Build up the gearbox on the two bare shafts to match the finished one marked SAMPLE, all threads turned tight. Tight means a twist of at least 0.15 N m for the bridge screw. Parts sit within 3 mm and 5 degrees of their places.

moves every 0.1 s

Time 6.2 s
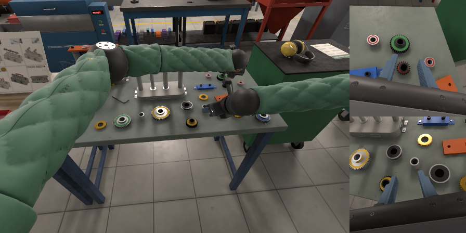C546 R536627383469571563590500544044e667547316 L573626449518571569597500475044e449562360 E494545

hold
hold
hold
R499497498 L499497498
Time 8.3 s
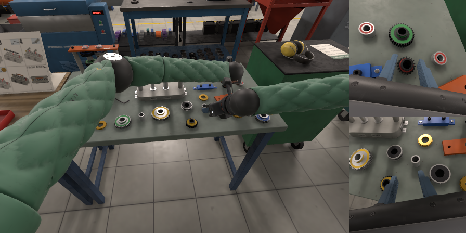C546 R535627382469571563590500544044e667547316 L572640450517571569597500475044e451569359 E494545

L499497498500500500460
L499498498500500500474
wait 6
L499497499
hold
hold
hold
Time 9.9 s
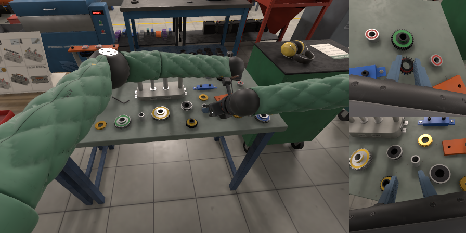C546 R535627382469571563590500544044e667547316 L570632449517571569597500476026e447565359 E494545

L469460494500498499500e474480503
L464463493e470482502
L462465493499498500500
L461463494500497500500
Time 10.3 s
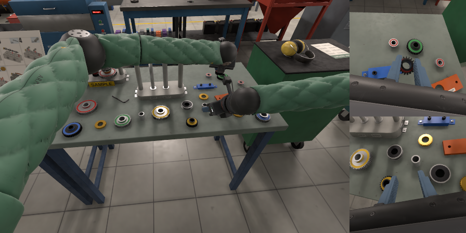C546 R535626382469571563590500544044e667546316 L556615447516571569598500478026e432553360 E494545

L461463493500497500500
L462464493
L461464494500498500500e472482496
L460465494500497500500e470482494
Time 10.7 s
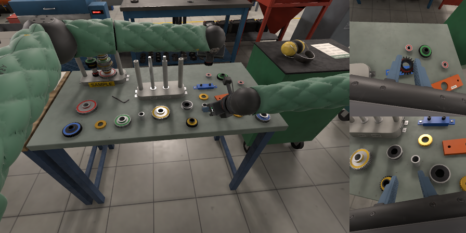C546 R536626382469571563590500544044e667547316 L540600445513570570598500481026e415544358 E494545

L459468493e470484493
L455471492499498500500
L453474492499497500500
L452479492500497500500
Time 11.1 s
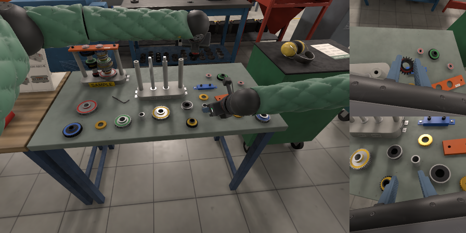C546 R536627382469571563590500544044e668547316 L521589442511571570599499485026e399537354 E494545

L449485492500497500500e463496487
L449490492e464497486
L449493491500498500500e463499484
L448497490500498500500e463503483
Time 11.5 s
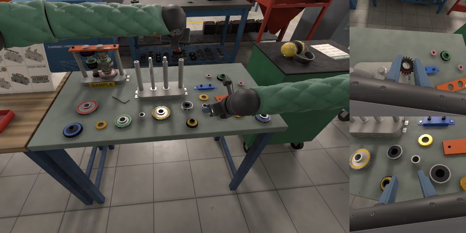C546 R536627382469571563590500544044e668547316 L500584439509571570599499488026e380534346 E494545

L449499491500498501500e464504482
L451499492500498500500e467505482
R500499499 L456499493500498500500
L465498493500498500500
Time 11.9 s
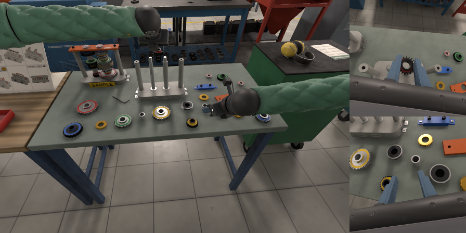C546 R536627383469571563590500544044e668547316 L481584436507571570600500491026e364535337 E494545

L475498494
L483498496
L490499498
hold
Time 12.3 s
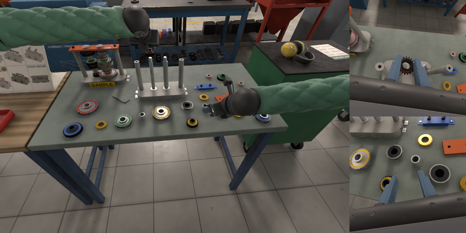C546 R537627383469571563590500544044e669547316 L471584434506571570600500492026e358536333 E494545

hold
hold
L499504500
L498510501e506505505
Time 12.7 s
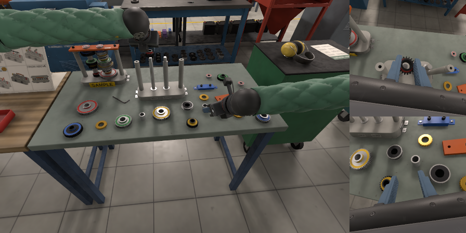C546 R537627383469571563590500544044e669547316 L471586435506571570600500492026e358536333 E494545

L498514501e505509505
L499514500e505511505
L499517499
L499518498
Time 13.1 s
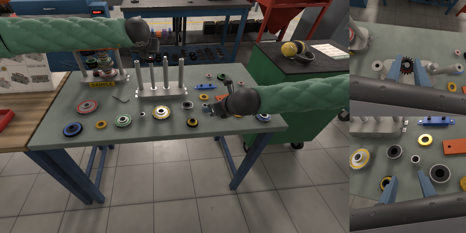C546 R537626383469571563590500544044e669547316 L471593435506571570600500492026e359539334 E494545

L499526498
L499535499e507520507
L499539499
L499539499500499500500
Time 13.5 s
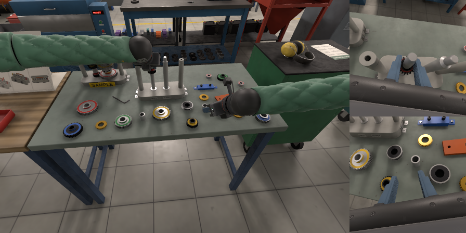C546 R537627383469571563590500544044e668547316 L471609435506571570600500492026e359546335 E494545

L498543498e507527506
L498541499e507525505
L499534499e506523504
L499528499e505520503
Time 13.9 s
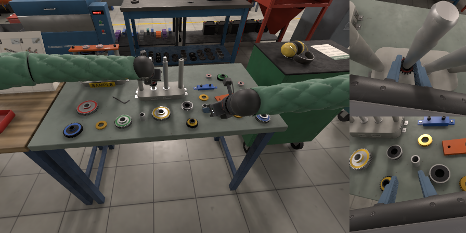C546 R536627383469571563590500544044e668548316 L471627435505571570600500493026e360557336 E494545

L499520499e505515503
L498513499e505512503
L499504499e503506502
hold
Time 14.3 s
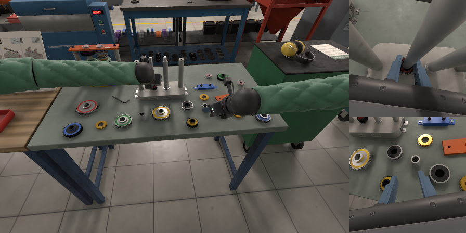C546 R536627383469571563590500544044e668547316 L471631435505571570600500493026e361560337 E494545

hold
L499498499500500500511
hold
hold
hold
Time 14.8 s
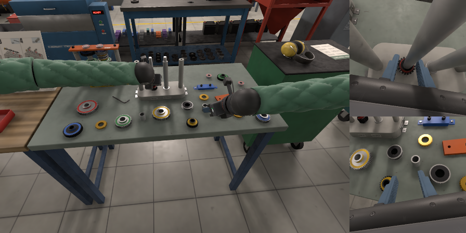C546 R537627383469571563590500544044e669547316 L471631435505571570600500493037e361560337 E494545

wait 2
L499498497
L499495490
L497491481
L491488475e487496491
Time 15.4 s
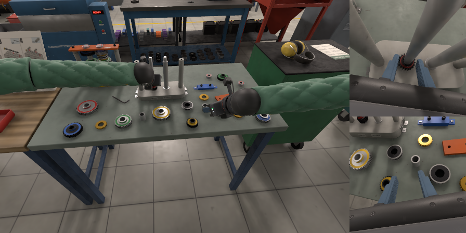C546 R537627383469571563590500544044e668547316 L471630432505571570600500493037e359560335 E494545

L483489473500501500500e481495486
R499498501 L470492476500502500500e472496478
R498499504 L457496481500503500518e466498471
R498499508 L451498485500503500500e464498467
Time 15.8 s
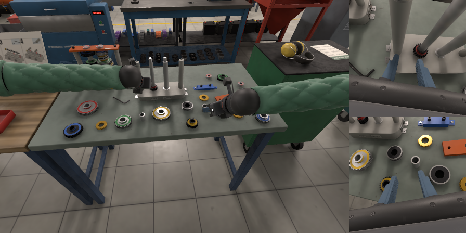C546 R536627384469571563590500544044e668547317 L459627422507571571600500490041e346557325 E494545

R498499510500501500500 L450498486500504500500e465496465
R499499513 L449498486500504500500e466495463
R499499514 L449499486499503500500e469498463
R498498515 L451498486499503500500e471497463
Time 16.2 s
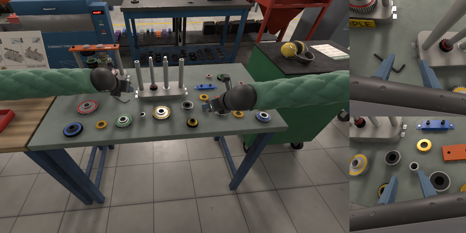C546 R536627389469571564590501543044e667546319 L438626416511571570599500485055e331555308 E494545

R498498516 L449498486500503500500e472496461
R498499515501501499500 L450498486500503500500e475496460
R499499513 L450498486500504500500e478496461
R499499511 L450498486500504500500e479499460
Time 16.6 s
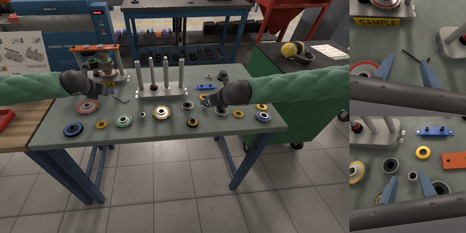C546 R536627396470571564591500542044e664545322 L416626410514571569598500480055e319553289 E494545

R499498509 L454498486500503500500e483500464
R499499508 L458498488500502500500e487498470
R500499506 L466498490500502500500e491497477
R501499505 L475499492500502500500
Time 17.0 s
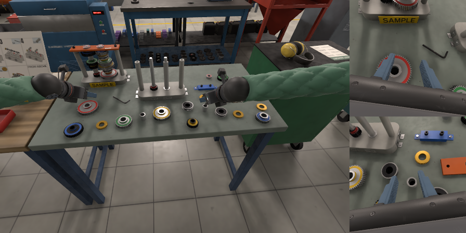C546 R535627400470571564591499542044e663545324 L398626406517571569597500476055e312552273 E494545

R501499503 L484498495
L492498498
hold
hold
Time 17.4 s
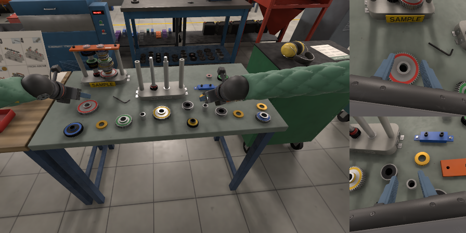C546 R535627401470571564591499542044e663545324 L393626405518571568597500475055e311552269 E494545

R501499499
L501498498
hold
R501499499 L502498499
R502499499
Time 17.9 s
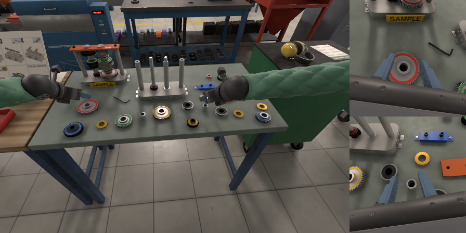C546 R535627401470571564591499542044e663545324 L393626405518571568597500475055e310552269 E494545

L502498499
hold
hold
hold
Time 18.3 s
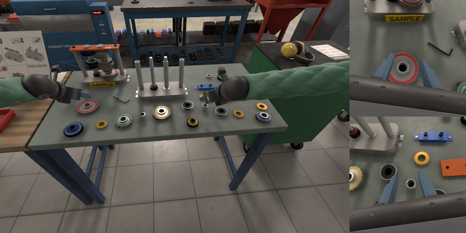C546 R536627401470571564591499542044e663545324 L394626404518571568597500475055e310552269 E494545

R501506499
R501515499e495507507
R501520499e494510508
R501520500e494511508
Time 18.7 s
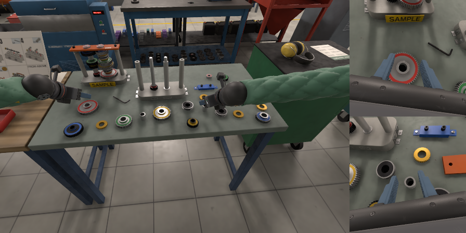C546 R536634401470571564591500542044e662547325 L394626404518571568597500475055e311552269 E494545

R501519500e495512507
R501516499e494510507
R501510498
R500506498
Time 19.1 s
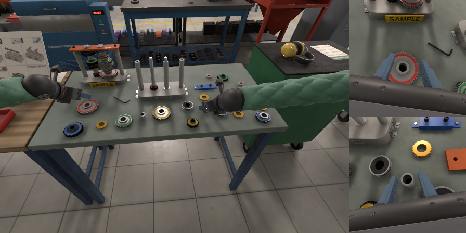C546 R536640401470571564591499542044e662551326 L394626404518571568597500475055e310552269 E494545

hold
hold
hold
R501499500500500500460
R501499499500500500460
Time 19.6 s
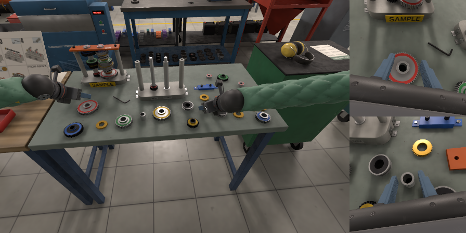C546 R536641401470571564591499542044e661552327 L394626404518571568597500475055e311552269 E494545

R501498499500500500460
R501498499500500501474
hold
R501499499500500500500
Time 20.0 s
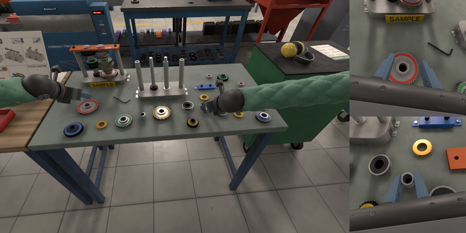C546 R536641401470571564591500542026e662552326 L394626404518571568597500475055e310552269 E494545

hold
hold
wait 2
R500489499
R497478501e496488504
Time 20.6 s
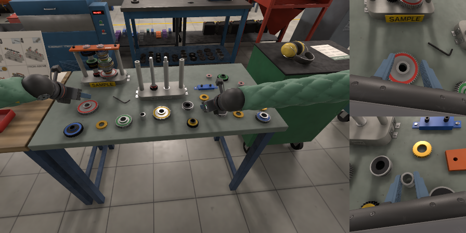C546 R536638402470571564591500542026e662552326 L394626404518571568597500475055e310552269 E494545

R489468505500501500500e489483511
R479463510500502500500e480479520
R470462515500502500500e472478527
R465464518500503500500e468481530
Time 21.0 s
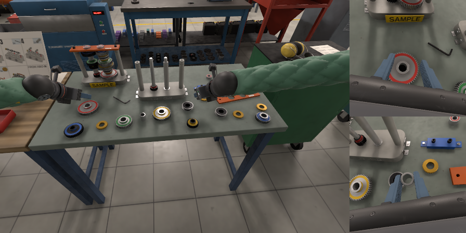C546 R525624407472571565592500540026e656543332 L394626405518571568597500475055e310552269 E494545

R464465519500503500500e465483530
R465466517500503500500e464482528 L501498499
R465464517501503500500e462480527
R465465518501503500500e463482525
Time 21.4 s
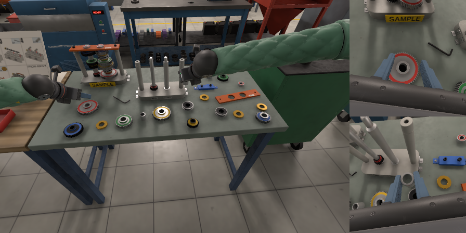C546 R510609415475571566593500536026e641534343 L394626404518571568597500475055e311552269 E494545

R465466518500503500500e463482523
R464465518500503500500e461482522
R464465518501503500500e458482521
R464467518501503500500e459484519
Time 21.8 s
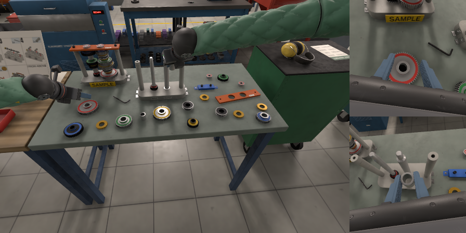C546 R494595423478571567595499531026e626525351 L394626404518571568597500475055e311552269 E494545

R462469519500503501500e454487520
R462474520500503501500e455491519
R465482518500503500500e456496518
R471491515501502500500e462501515
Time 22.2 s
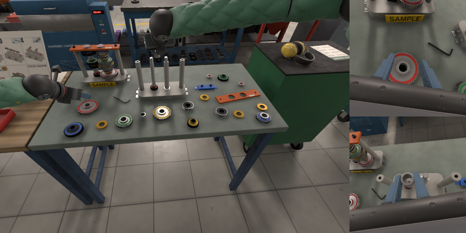C546 R480586431481571568596500527026e609519358 L394626404518571568597500475055e311552269 E494545

R479496511501501500500e470504512
R487499506e478505509
R494499502
hold
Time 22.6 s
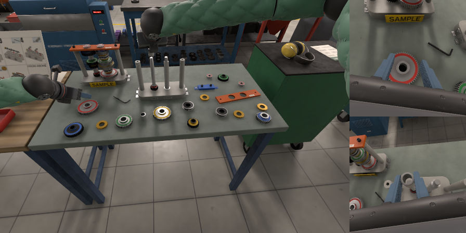C546 R473586435482571568596499526026e602519361 L395626404518571568597500475055e311552269 E494545

R501498499
hold
R501500499 L501500499
R501505499 L500506500
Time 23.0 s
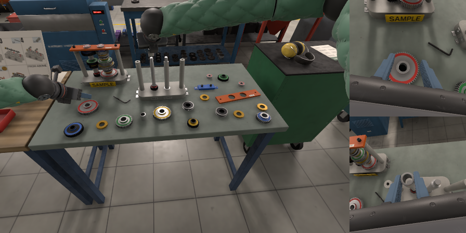C546 R473587435482571568596499527026e602519361 L394627404518571568597500475055e311552269 E494545

R500511500500501501500 L500513500
R501515500 L500519500
R501517499500500500500 L500521500
R501519498e494513505 L500519499e504505511
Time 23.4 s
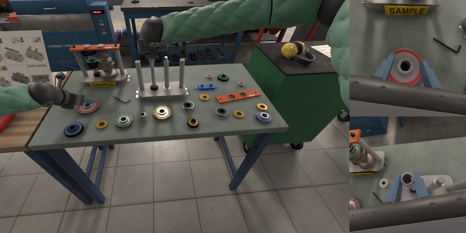C546 R472594435482571568597500526026e601524362 L394636404518571568597500475055e312555270 E494545

R501521498e491514506 L501514499e503504512
R502530498e491520507 L501509499
R502538499e491527508 L501506499500501500460
R502544499e491530508 L501502499500501500460
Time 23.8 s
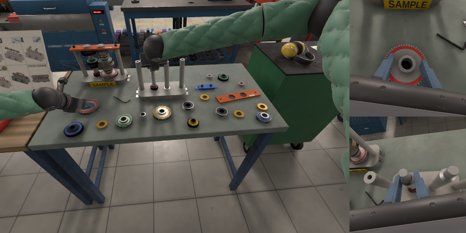C546 R472609435482571568597500526026e600530364 L394640405518571568597500474049e312556272 E494545

R501542499e489530508 L501499499500500500460
R501538499e490529507 L501498499500500500462
R502531499e492523505
R502522498
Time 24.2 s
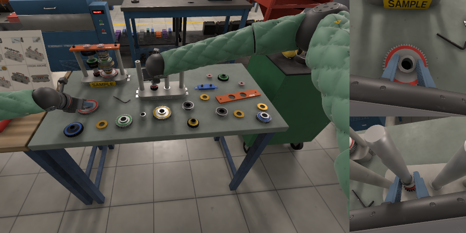C546 R472624435482571568597500526026e598540366 L394640404519571568597500474038e312556272 E494545

R502512499
R501505499
hold
hold
hold
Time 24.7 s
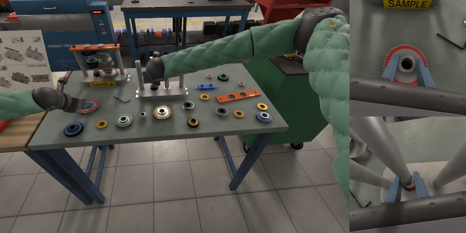C546 R472627435482570569597500526026e597543367 L394640405519571568597500474038e312556272 E494545

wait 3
R502500499499500500512 L502491500
L503483500
L507472502
R501496497 L512465502501499500500e505491510
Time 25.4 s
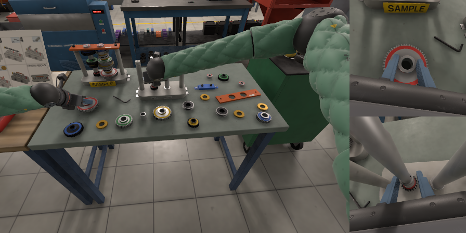C546 R473628435482571568597500526038e598543366 L395635405519571568597499474038e312555271 E494545

R503492489 L520463504501498500500e507487517
R507489480 L527464506
R516489475 L529468508500499500500
R525490475e520497493 L530468509500498500500
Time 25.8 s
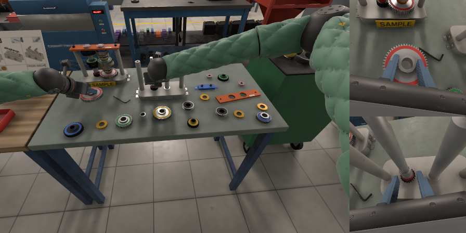C546 R476624428482571568597500526038e603541365 L405621408517571568597500476038e315550278 E494545

R538495482e529497489 L530469508501498500500
R549498487500500500527e540500484 L531468509501498500500
R555501490e543504481 L530469508
R555502492e543503479 L529469508501499500500
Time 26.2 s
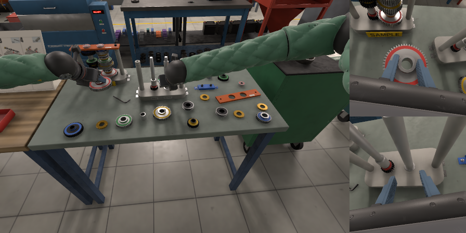C546 R495624422482571568597500526061e620539357 L417609412515571569598500479038e320545288 E494545

R555502492e544503476 L529468509501498500500
R556502491e542504474 L530468509
R555502491e542504472 L531470508500498500500
R555501492e541504470 L532471509501498500500
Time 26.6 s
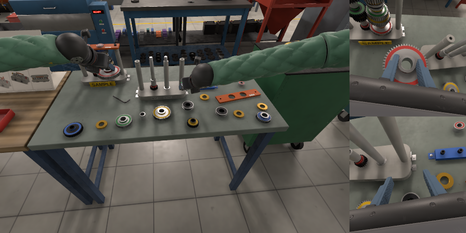C546 R518625418482571568597500526065e641540344 L429597416513571569598500482038e326539298 E494545

R554502492e539504469 L534474510501498500500
R556503492e537505467 L535477511
R556502491e537505464 L537480511501498500500
R556502491e536505462 L538484510
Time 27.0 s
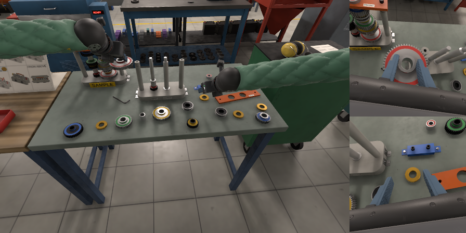C546 R541627415482571568597500526065e659541328 L444589422511571570599500485038e335534310 E494545

R555501492e534505461 L539486511501498500500
R554501491e532507460 L538489511
R553502491e531516458 L538493511500498500500
R552501492 L537495511
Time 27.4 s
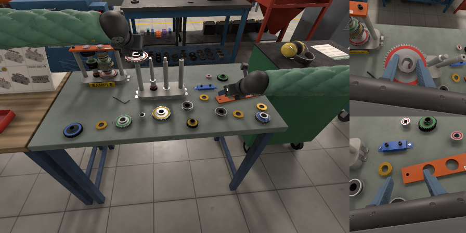C546 R564628412481571568596500526065e674546308 L460586427508571570599500488038e348531323 E494545

R555502491 L539497511501499499500
R552501492 L536497511501498499500e536503528
R552501492 L534496510e537500526
R551500491e515506463 L532495509501499500500e534500523
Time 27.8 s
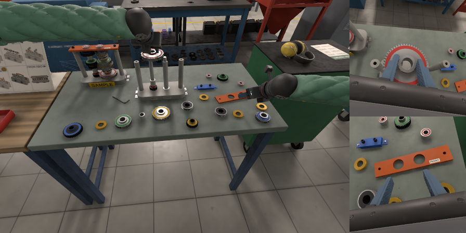C546 R588629409481571568597500526065e684550287 L476585433507571570599500490038e361530334 E494545

R547500492e512504468 L527496507501499500500e532502521
R539500494e508504475 L522497505500499500500e526503517
R528500495 L515497504e521503513
R518499496 L509496503
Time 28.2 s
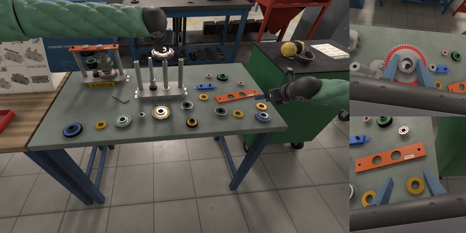C546 R605630406481571568597500526065e689553273 L486585436506571570600500491038e370529340 E494545

R508498498 L503496500
hold
L500497498501499500500
hold
